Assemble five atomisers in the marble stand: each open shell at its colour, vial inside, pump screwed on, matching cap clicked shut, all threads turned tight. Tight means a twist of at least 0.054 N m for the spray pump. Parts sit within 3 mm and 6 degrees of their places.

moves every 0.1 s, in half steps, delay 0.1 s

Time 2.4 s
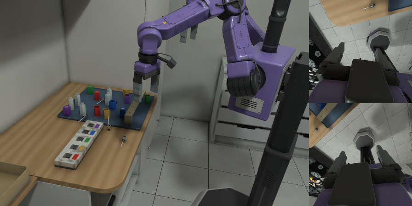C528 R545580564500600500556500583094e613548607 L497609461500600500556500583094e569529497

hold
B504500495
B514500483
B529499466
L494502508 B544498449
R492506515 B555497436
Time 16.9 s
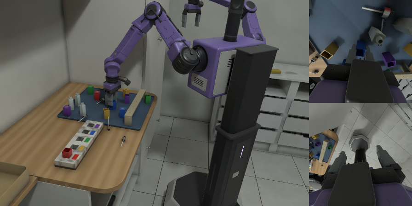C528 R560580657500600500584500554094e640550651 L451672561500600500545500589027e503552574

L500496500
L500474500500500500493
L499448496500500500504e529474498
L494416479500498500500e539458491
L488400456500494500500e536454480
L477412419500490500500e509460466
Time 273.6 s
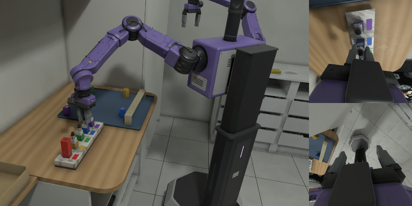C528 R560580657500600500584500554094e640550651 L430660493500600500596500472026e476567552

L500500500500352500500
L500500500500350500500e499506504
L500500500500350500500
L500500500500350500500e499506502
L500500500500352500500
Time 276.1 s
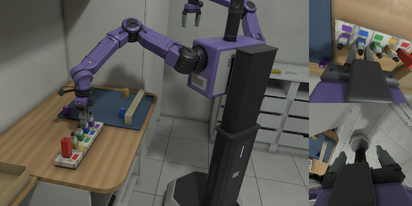C528 R560580657500600500584500554094e640549651 L430660493500600500500500400026e476569553

L500500500500440500500
hold
L500500500500494500484
hold
hold
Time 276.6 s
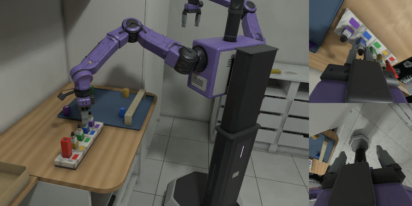C528 R560580657500600500584500554094e640550651 L430660493500600500535500406018e476569553

hold
L502500499500508500500
L502500499500546500500
L502500499500590500500e501500502
L501500502500626500500
L501500502500642500500e499504504
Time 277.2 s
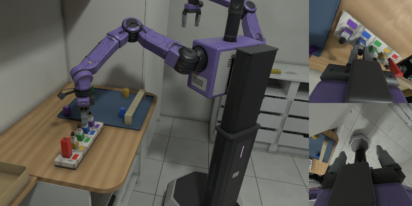C528 R560580657500600500584500554094e640550651 L430660493500600500509500400019e476569553

L501500502500648500500
L500500500500650500500e501500502
L500500500500650500500
L500500500502650499500e499500498
L500500500502648499500
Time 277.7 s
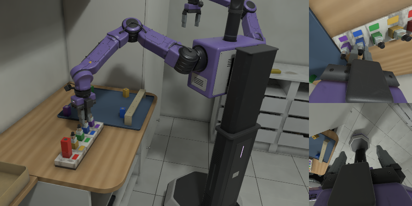C528 R560580657500600500584500554094e640550651 L430661493500600499427500432019e476569554

L500500500502648499500e500502500
L501500502500648500500
L501500502500650500500e501502502
L501500502500650500500
L500500500500650500500e500500500
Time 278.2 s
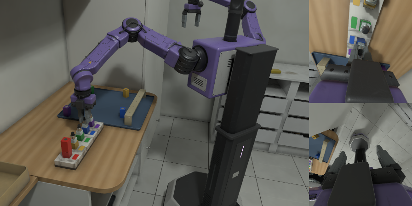C528 R560580657500600500584500554094e640550651 L430661493500600500407500536019e476569553

L500500500500650500500
L498500501500650500500e499500498
L498500501500650500500
L498500501500650500500e500500500
L500500500500648500500
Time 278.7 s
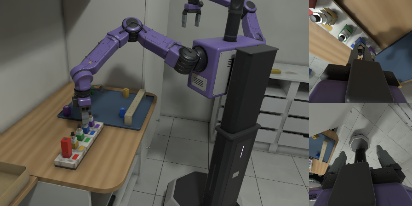C528 R560580657500600500584500554094e640550651 L430661493500600500482500598019e476568553

L500500500500648500500e498502501
L500500500500648500500
L501500502500650500500e500500500
L501500502500650500500
L501500502500650500500e499500498
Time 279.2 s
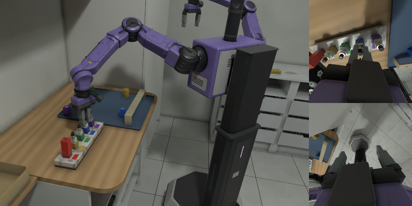C528 R560580657500600500584500554094e640550651 L430661493500600500575500567019e476568553

L500500500502650499500
L500500500502650499500e499500498
L500500500500650500500
L500500500500642500510
L501500502500604500508e500498500
